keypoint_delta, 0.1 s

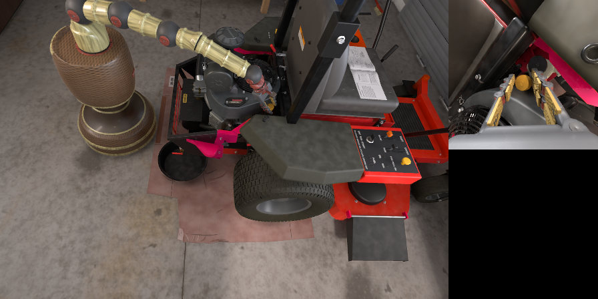R 370 1064 914, 54 84 7, -56 42 -71, 41. Camera 1727, 9 86 51, 99 -11 0

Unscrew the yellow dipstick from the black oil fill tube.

R503498504500501512494504479
